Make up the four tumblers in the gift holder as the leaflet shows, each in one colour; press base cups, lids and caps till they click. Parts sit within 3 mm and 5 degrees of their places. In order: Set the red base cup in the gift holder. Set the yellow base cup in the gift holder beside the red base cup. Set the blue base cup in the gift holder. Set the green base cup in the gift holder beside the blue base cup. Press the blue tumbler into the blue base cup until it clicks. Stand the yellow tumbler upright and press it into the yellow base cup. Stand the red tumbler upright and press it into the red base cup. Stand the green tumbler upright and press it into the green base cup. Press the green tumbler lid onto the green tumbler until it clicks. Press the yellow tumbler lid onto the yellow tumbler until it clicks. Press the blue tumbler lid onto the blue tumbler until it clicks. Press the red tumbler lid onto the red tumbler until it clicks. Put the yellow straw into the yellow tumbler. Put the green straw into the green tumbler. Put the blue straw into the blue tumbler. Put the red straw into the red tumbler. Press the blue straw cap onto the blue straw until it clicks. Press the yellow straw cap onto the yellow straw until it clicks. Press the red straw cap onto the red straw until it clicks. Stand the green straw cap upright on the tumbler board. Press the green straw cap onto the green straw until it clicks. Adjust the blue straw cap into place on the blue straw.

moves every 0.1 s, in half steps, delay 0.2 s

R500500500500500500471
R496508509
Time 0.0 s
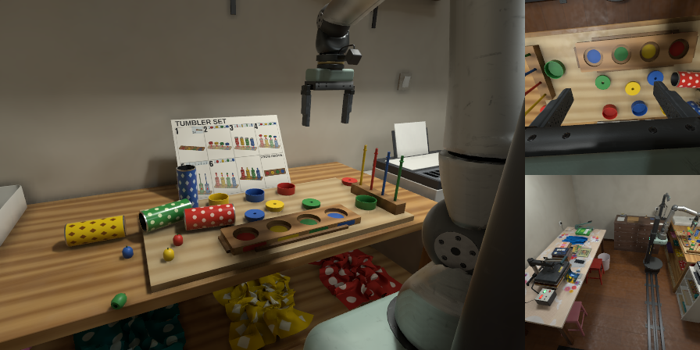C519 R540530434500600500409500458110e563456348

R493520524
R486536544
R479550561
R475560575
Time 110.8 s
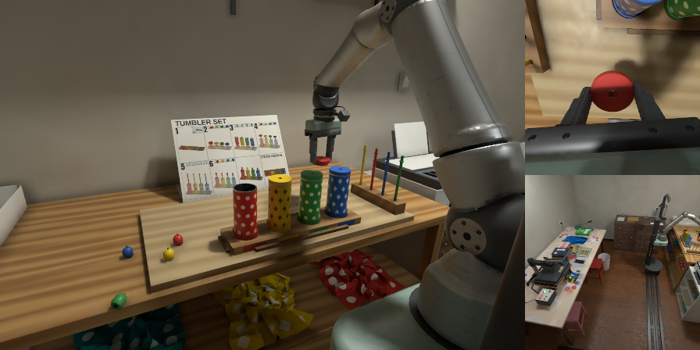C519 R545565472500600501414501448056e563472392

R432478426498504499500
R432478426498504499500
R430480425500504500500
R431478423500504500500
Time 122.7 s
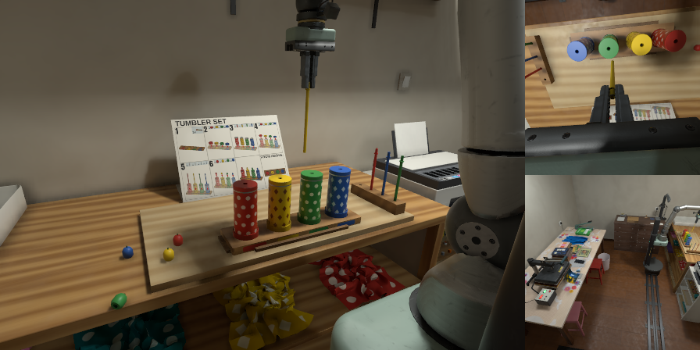C519 R527508437501600500409501459007e570458358

R440504446
R463518469
R488522489
R500516500
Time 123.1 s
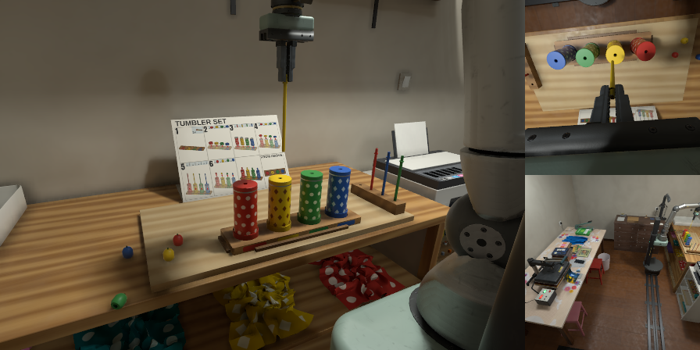C519 R511504423501600500409501459007e569457354

R502504501502498501500
hold
hold
R498526499
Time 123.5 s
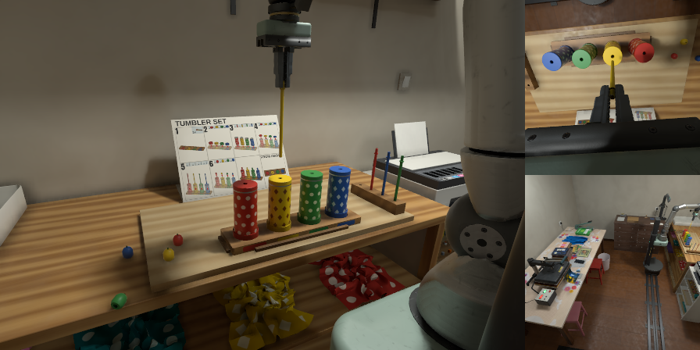C519 R511507423500600500409500458007e569457354

R499552497
R499558497
R500556500
R500546500
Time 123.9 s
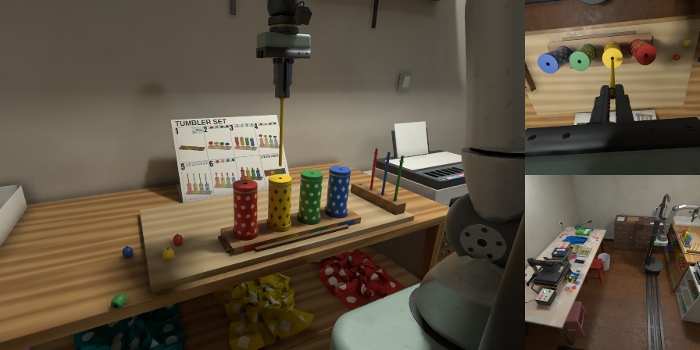C519 R511514422500600500409500458007e569457353

R500532500
R501516498
hold
hold
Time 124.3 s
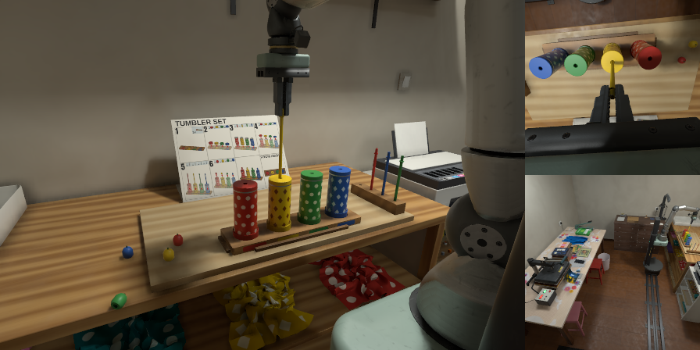C519 R511523422500600500409500458007e569457353

hold
R500516500
R500536500
R499560502
R500578500
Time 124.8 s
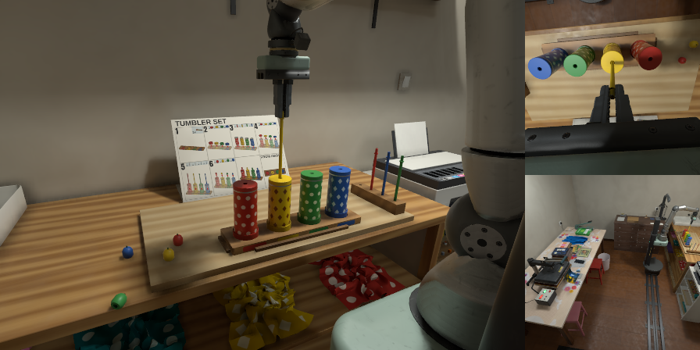C519 R511525422500600500409500458007e569457353

R500584500
R500584500
R500576500
R500564500
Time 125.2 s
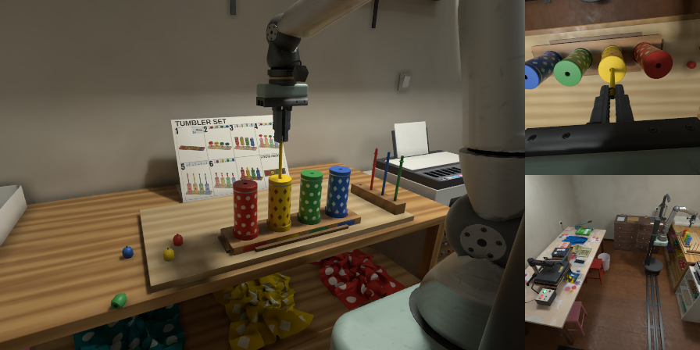C519 R511540422500600500409500458007e567458356

R500544500
R500522500
R501508498
hold
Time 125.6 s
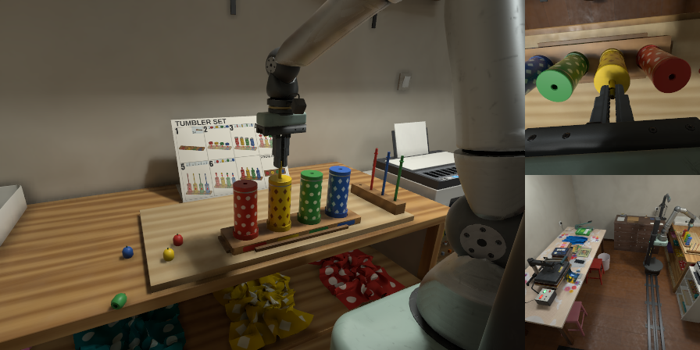C519 R511555422500600500409500458007e564459359

hold
R500502500500500500519
hold
hold
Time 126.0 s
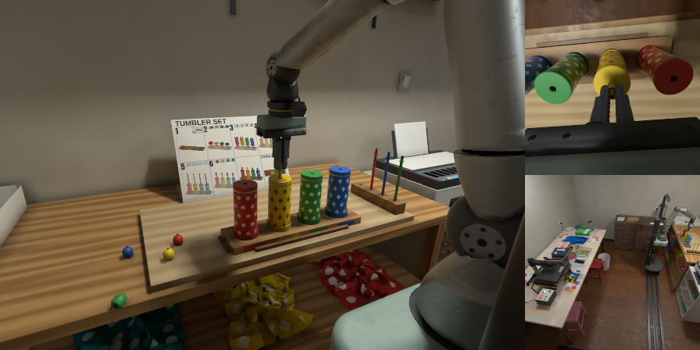C519 R511555422500600501409500458007e564459359

hold
R500494500
R500482500
R511464505
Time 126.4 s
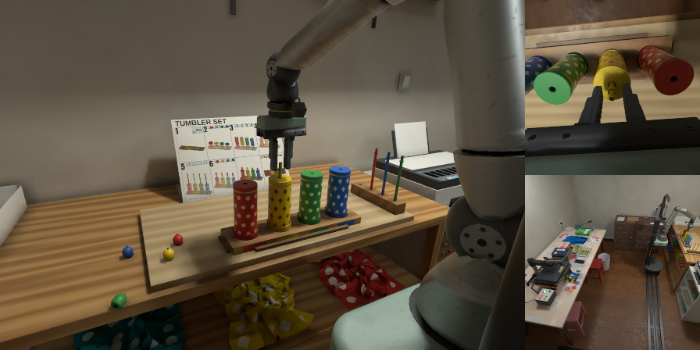C519 R511556422500600501409500458026e564459359

R531448512
R557450520
R580468531
R596484537
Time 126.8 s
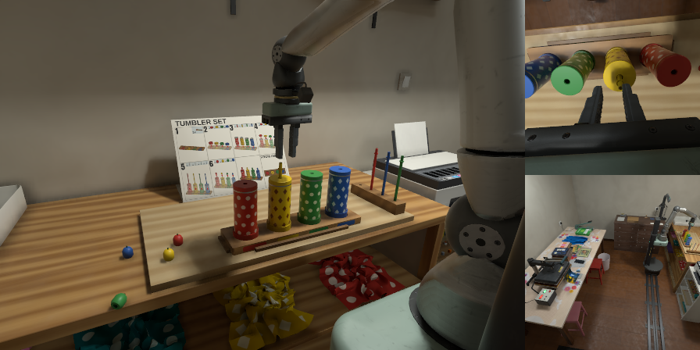C519 R516547424500600501409500458026e567458357

R602492539
R600496538
R600500538498502499500
R600498538
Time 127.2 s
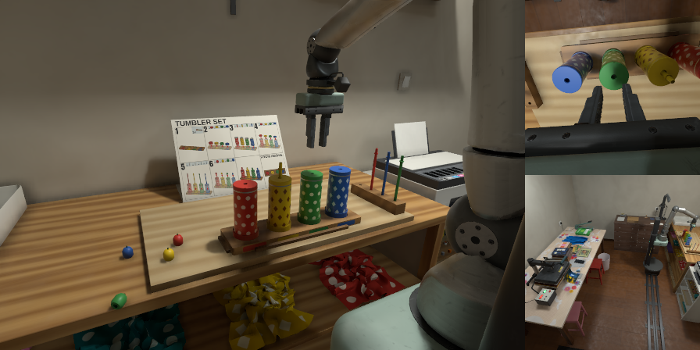C519 R537543432500600501409500458026e573457354

R600498538
R600498538
R600498538
R600500538
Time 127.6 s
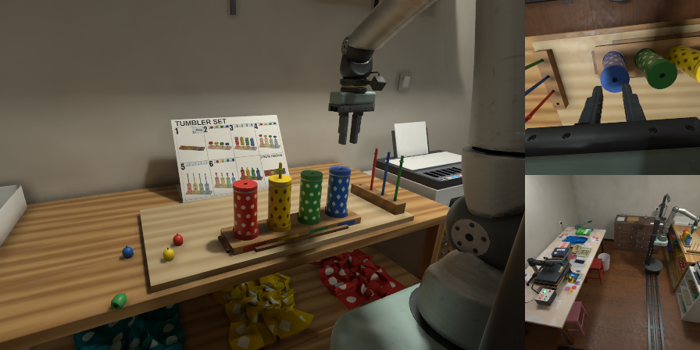C519 R559543440500600500409500459026e576457355

R600500538
R600500538
R600502538
R594512536
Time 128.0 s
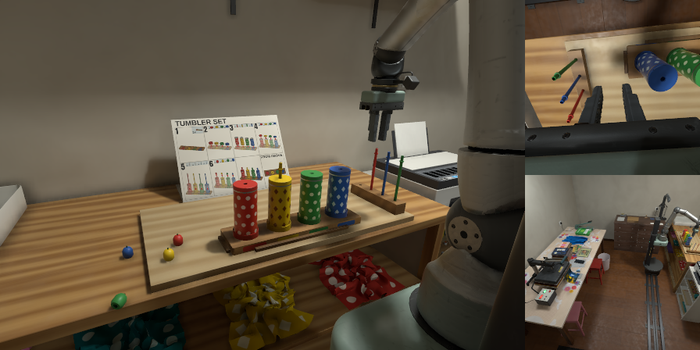C519 R582543448500600500409500459026e577458361

R582530533e504516551
R558538521
R525534510
R504522501
